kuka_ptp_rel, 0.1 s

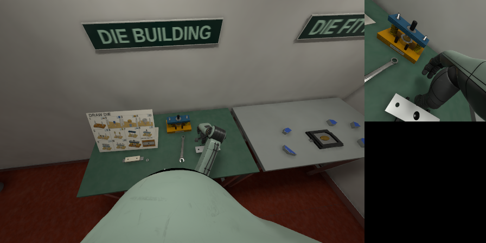R joints 33 6 115 20 -89 -29, 533 -189 98, 0 0 -100, 100 4 0, 62, tips 19 16 149, 31 97 150, 8 97 150, -13 48 79. Torso joints 723. Base. Head -6 52. Camera 105 -8 846, 61 -6 -79, -10 -99 0

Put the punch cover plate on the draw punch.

PTP_REL {A1 2.61, A2 -1.12, A3 -0.79, A4 1.19, A5 0.80, A6 -2.37}
GRIP(61.9)
